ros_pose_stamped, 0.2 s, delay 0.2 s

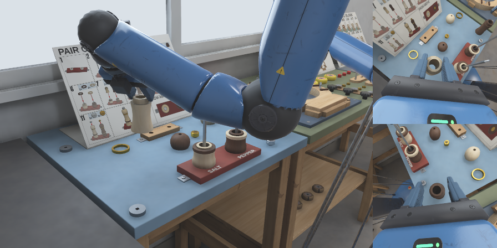R 407 -174 112, 25 66 -71, 94 -35 0, 60. L 505 238 184, 36 -61 -71, -87 -50 -1, 37. Base. Camera -141 687 422, 68 -63 -38, -67 -74 0
right_pose: {position: {x: 0.4066, y: -0.1739, z: 0.1117}, orientation: {x: -0.759, y: -0.527, z: -0.314, w: 0.218}}
right_gripper: {position: 0.0598}
left_pose: {position: {x: 0.5052, y: 0.2384, z: 0.1839}, orientation: {x: 0.798, y: -0.464, z: 0.335, w: 0.188}}
left_gripper: {position: 0.0371}
base: {forward: 0.0000, left: 0.0000, turn_left: 0.000}

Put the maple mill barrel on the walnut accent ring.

right_pose: {position: {x: 0.4067, y: -0.1738, z: 0.1117}, orientation: {x: -0.759, y: -0.527, z: -0.314, w: 0.218}}
left_pose: {position: {x: 0.4580, y: 0.1888, z: 0.2473}, orientation: {x: 0.797, y: -0.460, z: 0.340, w: 0.194}}
left_gripper: {position: 0.0277}
base: {forward: -0.0001, left: 0.0000, turn_left: 0.000}
